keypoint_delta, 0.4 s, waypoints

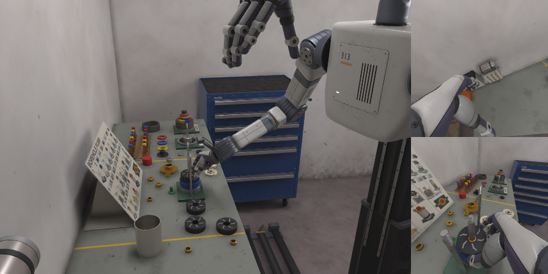R -56 700 1280, -54 84 -6, -12 -1 99, 45, tips 15 6 124, 15 87 126, 7 45 63, -10 42 56, -22 42 51. L 89 92 550, 0 100 0, 92 0 38, 96, tips 15 12 123, 21 -106 124, 4 -106 125, -13 -107 122, -28 -104 102. Base. Camera 1589, 0 39 92, 100 1 0

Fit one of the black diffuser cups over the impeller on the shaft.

R501502500500501493498501507t500495500i500505500m500500501r500499501l500500500 L500500500 B500500500
